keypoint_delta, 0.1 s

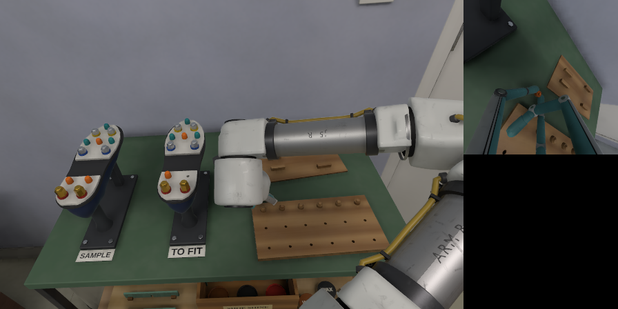R 34 564 491, 15 76 63, 94 -32 15, 33, tips 0 -11 200, -38 -22 122, -12 7 201. Base. Camera 590, -4 67 74, 100 6 0

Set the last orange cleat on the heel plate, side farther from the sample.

R508481519497518465471536462t500504498i500500500m504494498 B500500500
